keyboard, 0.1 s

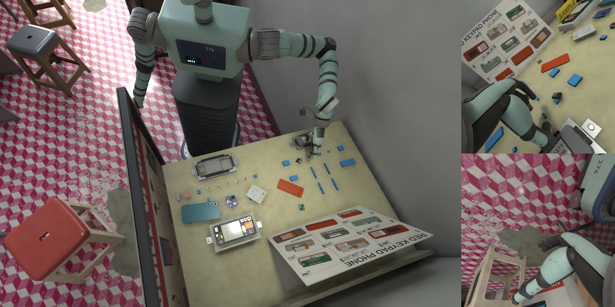R -574 1291 726, -65 27 -71, 48 87 -11, 81, tips 13 -10 103, 18 89 104, 3 90 105. L 389 879 447, -13 99 -2, -12 0 99, 32, tips 13 -9 92, 13 -70 93, 5 -36 62. Base. Camera 1759, 5 91 42, 100 -6 0

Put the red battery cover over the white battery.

L> a8 s20 e4 z2
